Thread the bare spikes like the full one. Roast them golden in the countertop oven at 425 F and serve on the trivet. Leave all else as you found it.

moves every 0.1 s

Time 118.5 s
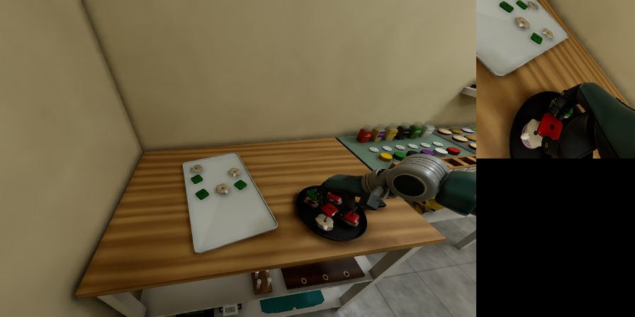C537 R565605330501600500449500586034t515522624i523571625m506570625r490542558l478541553e620544241 E486537

R499515499
R499520499
R499523500500500500500
R499521499
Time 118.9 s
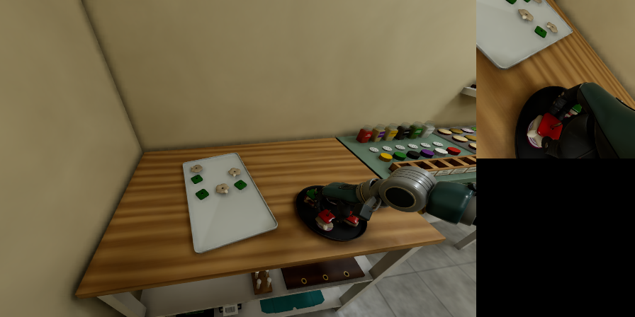C537 R565613330501600500449500586034t515522624i523570625m506570625r490542558l478541553e620544243 E486537

R499513499
hold
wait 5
R499499500
hold
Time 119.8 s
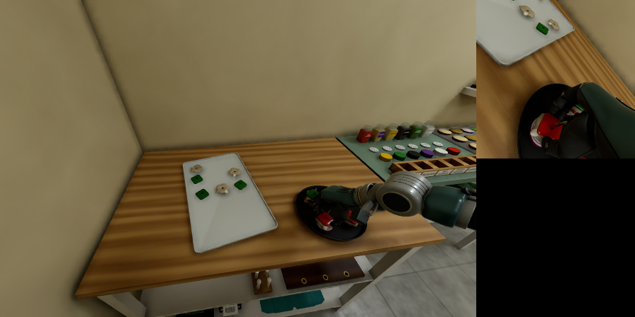C537 R565616330501600500449500586034t515522624i523570625m506570625r490542558l478541553e620545244 E486537

hold
R499498499t500505499i501498500
R499495499t500502500i500499500m500499500
R499484499t500499500i500501500m500501500
R498471500t500499500i499501500m500501500
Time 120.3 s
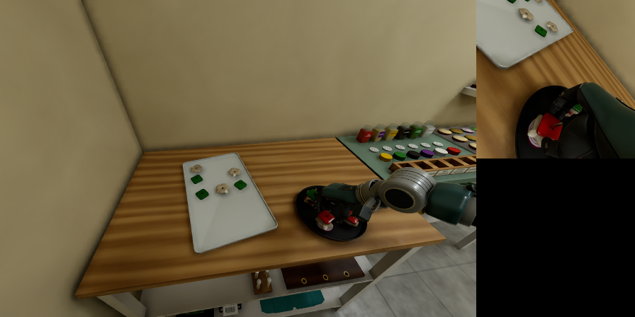C537 R565612330501600500449500586036t515520624i524571625m506571625r490542558l478541553e620544243 E486537

R491461503500501500500t500498500i500502500m500502500
R481460508500502500500t500498500i500503500m500503500
R466474514500503500500t500494500i500506500m500507500r500500502l500500502
R454490519500504500500t500492500i500509500m500509500l500499504
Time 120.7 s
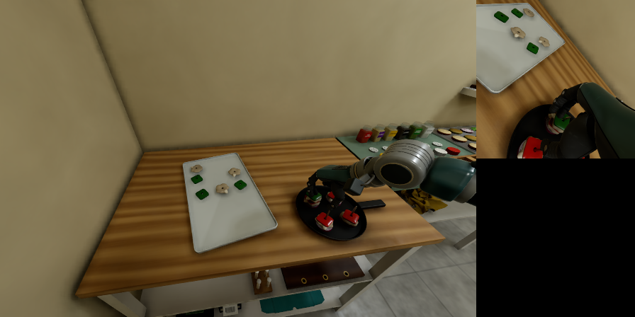C537 R556599334500600500452500588045t515517624i523576625m506576625r490542559l478541554e620547248 E486537

R448502522500505500500r500499506
R447506523500506500500m500504500l500500502
R448508522500506500500m500502500r500499505l501499503
R448509521501505500500r500500502l501499503e472536557
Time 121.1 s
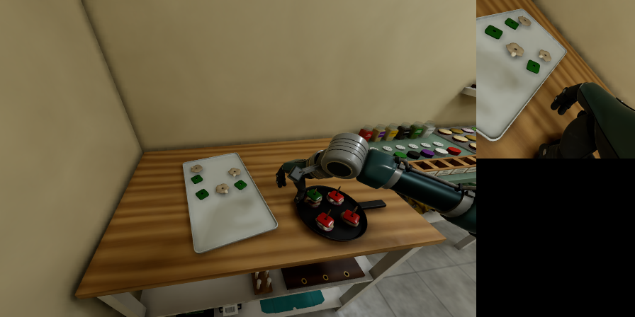C537 R538602342500600499458501591055t515512624i523581625m506581625r490540564l478540557e614564273 E486537

R448510520501505500500r500500502
R449510520501505499500
R449511520500505499500
R449511520501505500500
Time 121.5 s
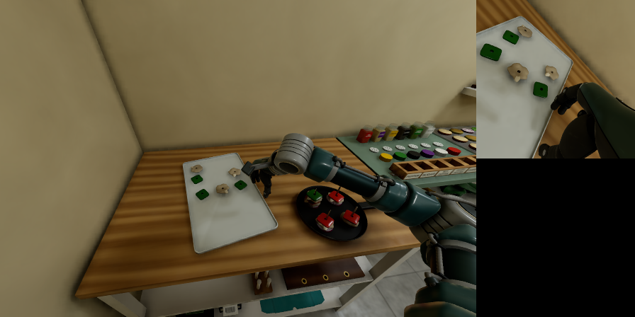C537 R515607352501600499466501594056t515511624i523582625m506582625r490540566l479539559e599577295 E486537

R449511520501505500500
R450511520501505500500
R450510520501505500500e452510529
R452510518500505500500
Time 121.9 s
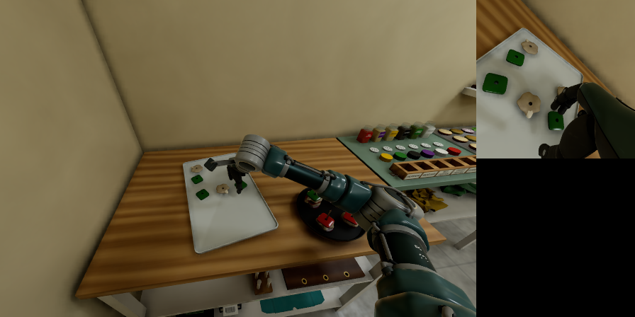C537 R495612361500600500473501596056t515511624i523582625m506582625r490540566l479539559e579584309 E486537

R460508515501504500500
R471506510501503500500
R485502505
R495500501
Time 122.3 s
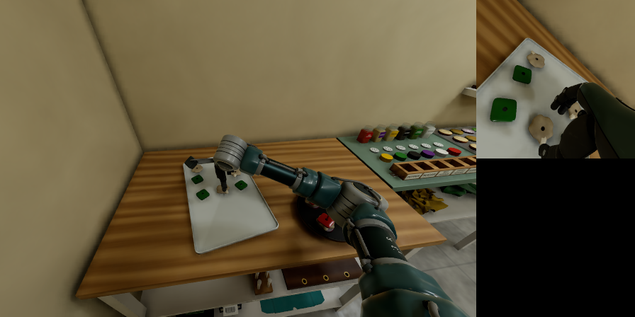C537 R485614365501600500476500597056t515511624i523582625m506582625r490540566l479539559e567585314 E486537

hold
hold
hold
hold
R498510500500503500500
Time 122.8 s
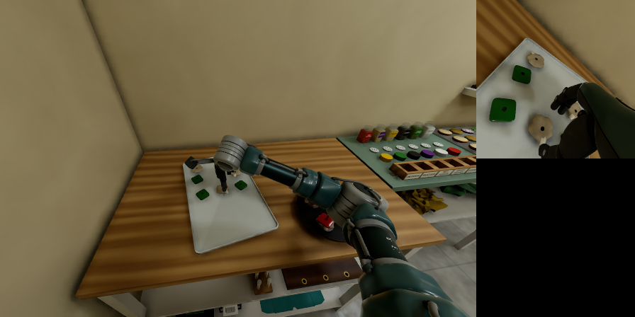C537 R485614366500600500476500597056t515511624i523582625m506582625r490540566l479539559e567585314 E486537

R497521501500505500500
R497525501500504500500
R499520500
R500511499
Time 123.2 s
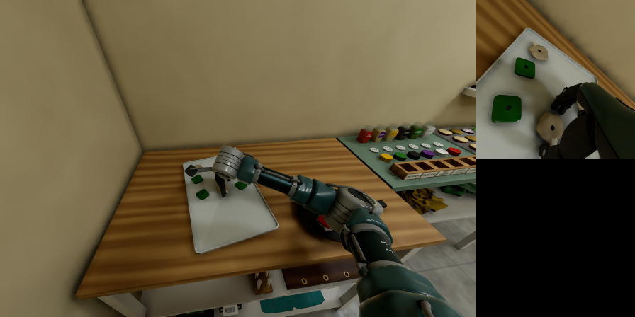C537 R484622366500600500481500598056t515511624i523582625m506582625r490540566l479539559e565589313 E486537

hold
hold
hold
R500500499t500505500i500495500m500495500
R500499499
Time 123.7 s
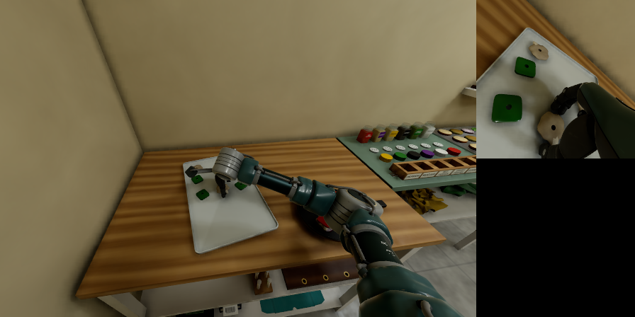C537 R484623367500600500481500598052t515513624i523580625m506580625r490540566l479539559e565590313 E486537

Rt500505500i500495500
Rt500504500i500495500m500495500
Rt500504500i500495500m500495500
Rt500504500i500495500m500495500
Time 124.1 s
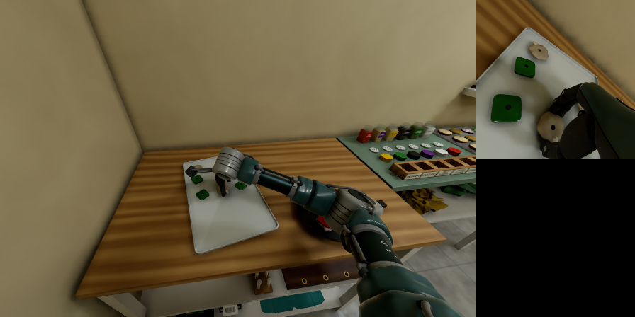C537 R484623366500600500481500598043t515517624i524574625m506575625r490540566l479539559e565590313 E486537

Rt500499500i500495500m500501500
Rt500501500i500499500m500499500
Rt500506499i500499499m500498499r500500499l500500499
Rt501509499i500498499m500496499r500500497l501500497
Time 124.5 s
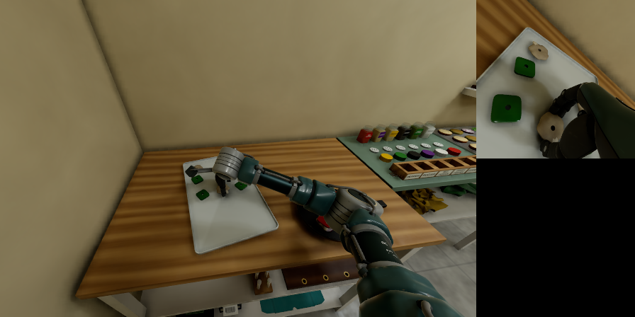C537 R484623366500600500481500598042t515518624i524573625m506574625r490540565l478539559e565590313 E486537

R499498499
R499495499i500497500m500496499r500500497
R500483498r500500497l500500498
R505472497t500506499i499496500l500500498
